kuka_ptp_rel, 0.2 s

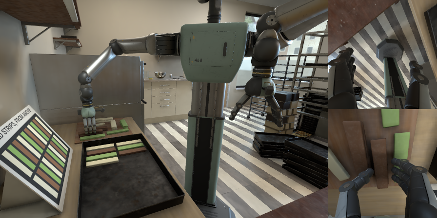R joints 82 108 -124 88 -49 4 31, 171 -688 51, 0 1 -100, 77 64 0, 42, tips 0 -30 145, 23 29 147, 0 29 147, -23 29 147. L joints 126 38 -125 140 -62 11 -84, 360 174 276, 0 0 -100, 0 -100 0, 126, tips 0 76 145, 23 -74 147, 0 -74 147, -23 -74 147. Torso joints 837. Base. Camera 1014 14 472, -93 -25 -27, -27 96 2

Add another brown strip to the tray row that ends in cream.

R: PTP_REL {A1 -0.04, A2 -0.35, A3 -0.66, A4 -0.29, A5 0.71, A6 0.18, A7 0.16}
R: GRIP(42.5)
L: PTP_REL {A1 0.02, A2 0.02, A3 0.00, A4 0.05, A5 0.00, A6 -0.01, A7 0.02}
